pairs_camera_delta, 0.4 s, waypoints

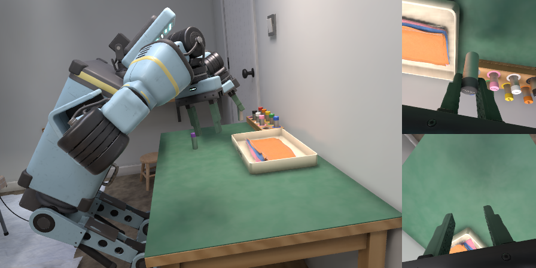R 17 -11 730, 25 94 21, -89 14 44, 45. L 162 -109 1188, 57 79 22, 1 -27 96, 22. Base. Camera 1178, -11 -96 -27

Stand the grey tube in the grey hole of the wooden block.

R: position x=+0 y=+0 z=+0 | L: position x=+97 y=-10 z=+17 rotation rx=+0.0 ry=-0.8 rz=-0.9 grip=-4 | base forward=+0 left=+0 turn_left=+0.0
